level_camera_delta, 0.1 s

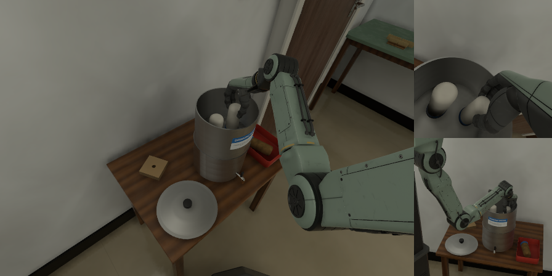R 144 523 619, 0 100 0, -43 0 90, 40, tips 20 27 149, 31 86 150, 8 86 150, -13 51 67. Base. Camera 1434, 5 74 67, 100 -7 0

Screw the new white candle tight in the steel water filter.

R501499501500499500501t500499500i500501500m500501500r500500500 B500500500
